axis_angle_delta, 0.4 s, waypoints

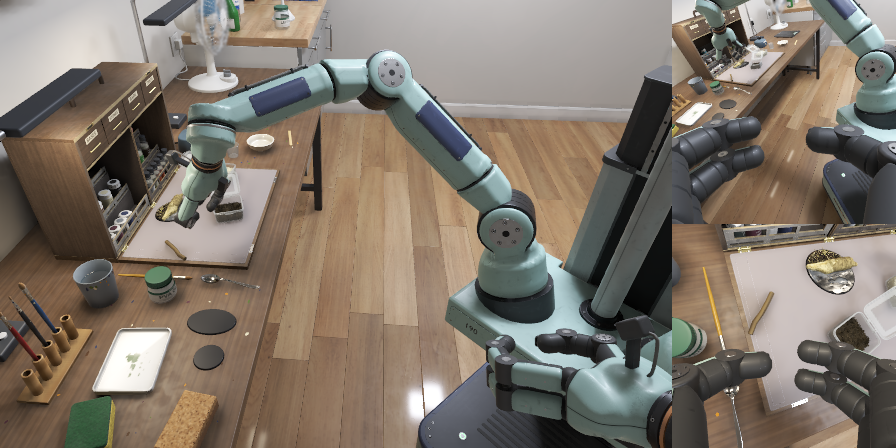R 547 -703 127, 3 -43 -90, -88 -43 17, 22, tips 0 -23 158, 15 22 160, -15 21 160. L 473 37 295, -23 -87 -44, -95 30 -11, 40, tips 0 32 159, 15 -30 160, -15 -30 160. Camera 893 182 775, -52 -61 -60, -76 65 0

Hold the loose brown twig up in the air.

right position: 5.6 -2.4 -5.0; rotation: -0.11 0.18 -0.98 23.8; gripper: 2.2; thumb: 0.0 0.0 -0.1; index: 0.0 0.0 0.0; middle: 0.0 0.0 0.0
left position: 0.0 0.0 0.0; rotation: -0.10 0.49 -0.86 0.1; gripper: 4.0; thumb: 0.0 0.0 0.0; index: 0.0 0.0 0.0; middle: 0.0 0.0 0.0
